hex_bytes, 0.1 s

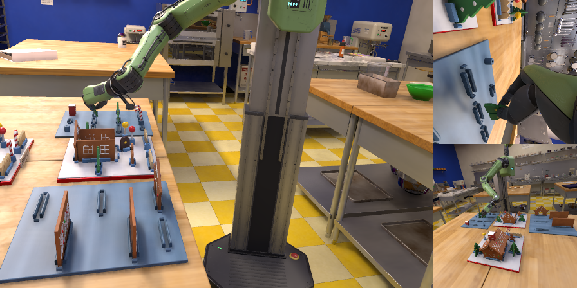R -419 390 1279, -31 62 72, -92 -2 -38, 0, tips 15 36 124, 18 51 126, 6 43 66, -10 41 58. Base. Camera 471, 3 36 93, 100 -8 0

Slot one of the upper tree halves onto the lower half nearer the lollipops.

84681073A76582A773FFF8008008008008008008008008008008077F3800800800
